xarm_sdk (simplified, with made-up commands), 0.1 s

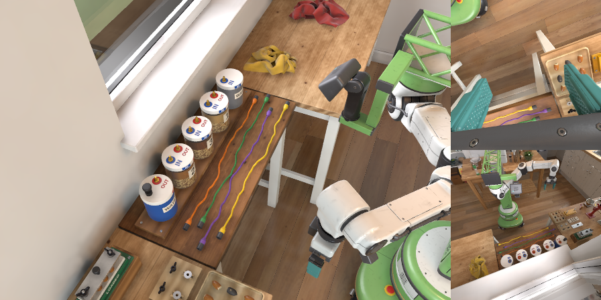R 317 573 1148, 0 0 -100, 0 100 0, 94. Base. Camera 242 998 2041, 39 -48 -78, -81 -59 -5
arm.set_servo_cartesian([317.3, 573.5, 1148.5, -180.0, 0.0, -180.0])
arm.set_gripper_position(850)
base.move(0.0, 0.0, 0.0)

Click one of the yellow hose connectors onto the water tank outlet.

arm.set_servo_cartesian([317.7, 573.4, 1148.3, -180.0, 0.0, -180.0])
base.move(38.9, 8.1, 0.0)
